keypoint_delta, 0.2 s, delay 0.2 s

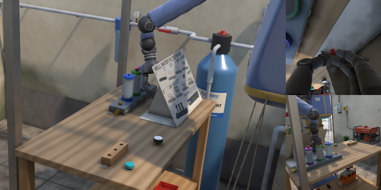R 125 717 1936, 23 90 -38, 97 -20 13, 5, tips 0 -16 175, 15 16 178, -15 7 176. Base. Camera 798, 3 35 94, 100 -8 0

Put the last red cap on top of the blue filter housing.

R498481520516500507505502511t500503499i500495498m500500500 B500500500
